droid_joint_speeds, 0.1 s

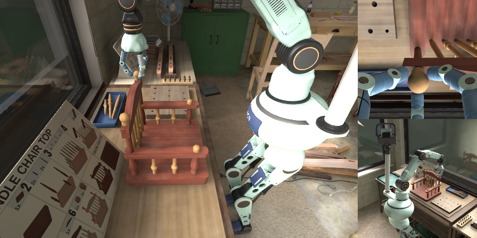R joints 3 32 78 0 65 -63, 570 -29 299, 0 0 -100, 50 87 0, 31, tips 0 -22 147, 19 12 147, -23 13 146. Torso joints 301. Base. Camera 439 707 633, -3 -79 -61, -100 3 1

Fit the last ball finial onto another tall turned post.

[0.00, 0.00, 0.00, 0.00, 0.00, 0.00, 0.74, 0.000, 0.000, 0.000, -0.002, -0.010, 0.005, 0.022, -0.019, 0.006, 0.000, 0.000, 0.000, 0.00]
